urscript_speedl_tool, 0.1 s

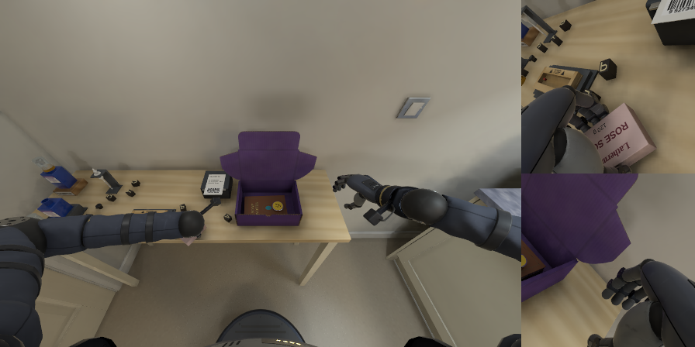R 270 466 343, -10 96 27, -36 -29 89, 45, tips 15 17 124, 21 77 125, 4 77 125, -12 78 122, -27 80 109. L -263 632 309, 0 100 0, 78 0 -62, 53, tips 16 -12 124, 21 -80 125, 4 -80 125, -13 -79 122, -27 -78 109. Base. Head 0 46. Camera 648, 0 72 70, 100 0 0

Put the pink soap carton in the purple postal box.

speedl(in_tool([0.000, 0.000, 0.000, 0.00, 0.00, 0.00]), a=5) # right
rq_move(134) # right
set_thumb([0.000, 0.000, 0.000]) # right
set_index([0.000, 0.000, 0.000]) # right
set_middle([0.000, 0.000, 0.000]) # right
set_ring([0.000, 0.000, 0.000]) # right
set_little([0.000, 0.000, 0.000]) # right
speedl(in_tool([0.000, 0.000, -0.050, 0.00, 0.00, 0.00]), a=5) # left
rq_move(155) # left
set_thumb([0.000, 0.000, 0.000]) # left
set_index([0.000, 0.000, 0.000]) # left
set_middle([0.000, 0.000, 0.000]) # left
set_ring([0.000, 0.000, 0.000]) # left
set_little([0.000, 0.000, 0.000]) # left
set_base([0.000, 0.000, 0.00])
set_head([0.00, 0.00])
